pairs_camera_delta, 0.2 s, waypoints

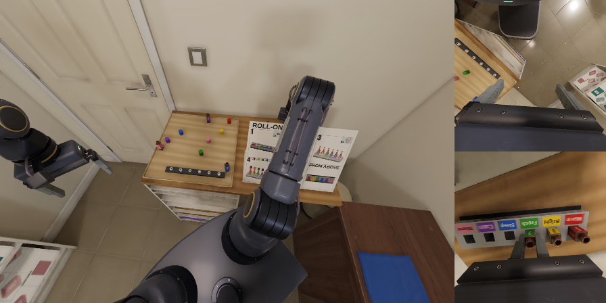R 321 -131 919, 0 57 82, -95 -27 18, 20. L -391 80 450, 0 57 82, -82 47 -33, 110. Base. Head -35 55. Camera 739, 0 -57 -82

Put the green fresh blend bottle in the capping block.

R: position x=+0 y=+0 z=+0 rotation rx=-0.1 ry=-0.1 rz=-0.1 grip=+11 | L: position x=+0 y=+0 z=+0 rotation rx=+0.1 ry=+0.0 rz=+0.0
